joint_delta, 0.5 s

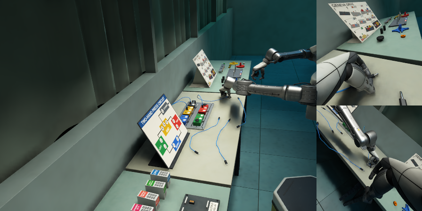R joints 71 81 -59 125 86 -56 23, 601 -241 154, 1 1 -100, 75 67 1, 13, tips 16 30 123, 18 71 124, 7 47 80, -11 43 71. L joints 86 22 -90 66 72 -35 61, 799 -107 2, -8 -30 -95, -94 33 -2, 1, tips 18 -38 121, 19 -62 123, 7 -48 77, -11 -44 69. Torso joints 626. Base. Camera -299 1810 899, 66 -64 -40, -72 -69 -8

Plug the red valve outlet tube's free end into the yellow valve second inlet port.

R500501500501500500501501t500500500i500500500m499500500r500500500 L512511505514506485499499t500496499i500503499m500500500r500500499 B500500500
